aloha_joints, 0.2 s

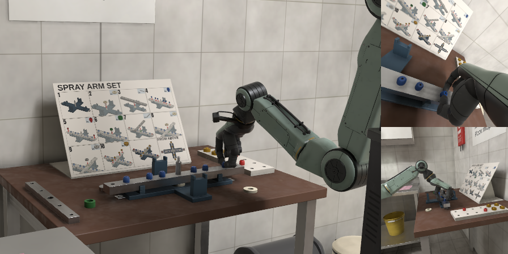R joints -30 7 111 -15 -84 22, 556 233 44, 0 0 -100, 100 9 0, 3, tips 23 40 128, 26 70 131, 8 54 75, -14 52 68. Torso joints 679. Base. Camera -1057 664 487, 96 -19 -19, -19 -98 3
[-0.519, 0.130, 1.936, -0.256, -1.468, 0.378, 0.03, 0.023, 0.040, 0.128, 0.026, 0.070, 0.131, 0.008, 0.054, 0.075, -0.014, 0.052, 0.068, 0.679, 0.000, 0.000, 0.000]

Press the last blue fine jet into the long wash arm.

[-0.519, 0.132, 1.937, -0.255, -1.472, 0.377, 0.00, 0.025, 0.057, 0.119, 0.028, 0.052, 0.120, 0.008, 0.054, 0.076, -0.013, 0.052, 0.068, 0.679, 0.000, 0.000, 0.000]
